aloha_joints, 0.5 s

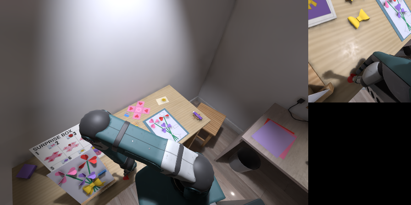R joints -56 63 128 -10 112, 218 276 30, -33 50 -80, 44 -67 -60, 2, tips 15 34 124, 16 60 125, 7 43 74. Torso joints 818. Base. Camera 13 152 962, 61 -17 -78, -28 -96 0
[-0.971, 1.100, 2.226, -0.181, 1.960, 0.02, 0.015, 0.034, 0.124, 0.016, 0.060, 0.125, 0.007, 0.043, 0.074, 0.818, 0.000, 0.000, 0.000]

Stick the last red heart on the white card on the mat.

[-0.986, 1.136, 2.199, -0.192, 1.975, 0.02, 0.015, 0.034, 0.124, 0.016, 0.060, 0.125, 0.007, 0.043, 0.074, 0.818, 0.000, 0.000, 0.000]
